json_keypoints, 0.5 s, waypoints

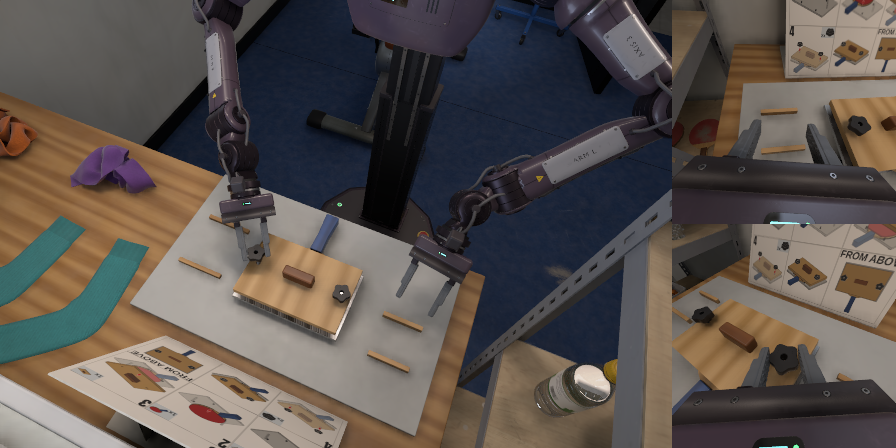R 562 -136 102, 67 49 -56, 60 -80 1, 37. L 534 212 127, 79 -13 -59, -16 -99 0, 60. Base. Camera 902 170 910, -50 -19 -84, -40 92 3
{"right": {"points": [481.8, -195.1, 168.5, 544.8, -113.1, 101.3, 578.8, -158.4, 101.8]}, "left": {"points": [439.0, 227.6, 198.3, 528.0, 172.5, 127.3, 540.8, 251.1, 127.1]}, "base": [0.0, 0.0, 0.000]}

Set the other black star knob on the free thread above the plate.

{"right": {"points": [481.4, -194.3, 162.2, 555.4, -126.9, 95.2, 567.6, -143.2, 95.4]}, "left": {"points": [439.1, 227.5, 198.3, 528.0, 172.4, 127.2, 540.9, 251.0, 127.0]}, "base": [0.1, -0.2, 0.000]}
